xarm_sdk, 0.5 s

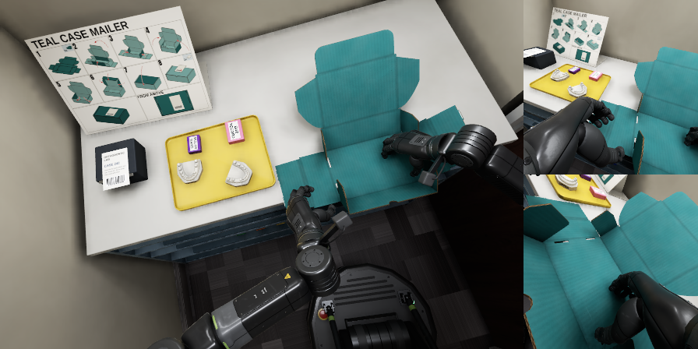R 493 -51 883, -11 -5 -99, 81 58 -12, 71, tips 15 4 125, 21 90 125, 4 91 125, -12 90 121, -27 91 108. L 407 195 964, 40 -54 -74, -76 -65 7, 51, tips 15 -14 125, 21 -79 126, 4 -80 125, -12 -80 122, -28 -82 109. Base. Camera 235 286 1704, 33 5 -94, -13 -99 -10
right.set_servo_cartesian([492.6, -50.5, 882.6, -172.8, -1.3, 125.3])
right.set_gripper_position(632)
right.move_thumb(14.5, 4.1, 124.6)
right.move_index(20.8, 90.3, 125.3)
right.move_middle(4.1, 90.6, 124.9)
right.move_ring(-12.4, 90.1, 121.5)
right.move_little(-27.3, 91.3, 108.5)
left.set_servo_cartesian([407.2, 194.5, 963.9, 174.2, -42.0, -45.4])
left.set_gripper_position(448)
left.move_thumb(15.0, -13.8, 124.5)
left.move_index(21.1, -79.3, 125.5)
left.move_middle(4.0, -79.6, 125.5)
left.move_ring(-12.4, -79.9, 121.8)
left.move_little(-27.8, -81.8, 109.2)
base.move(0.0, 0.0, 0.0)

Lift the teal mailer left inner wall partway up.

right.set_servo_cartesian([488.3, -52.4, 869.9, -170.2, -1.9, 125.2])
right.set_gripper_position(690)
right.move_thumb(14.6, 4.6, 124.5)
right.move_index(21.5, 90.8, 125.5)
right.move_middle(4.7, 103.3, 126.9)
right.move_ring(-12.4, 89.9, 121.5)
right.move_little(-27.5, 92.7, 108.3)
left.set_servo_cartesian([377.8, 194.4, 931.6, 152.2, -52.5, -18.0])
left.set_gripper_position(388)
left.move_thumb(15.1, -17.8, 124.6)
left.move_index(21.1, -77.3, 125.5)
left.move_middle(4.0, -76.7, 125.5)
left.move_ring(-12.4, -77.1, 121.8)
left.move_little(-27.8, -79.6, 109.2)
base.move(0.0, 0.2, 0.0)
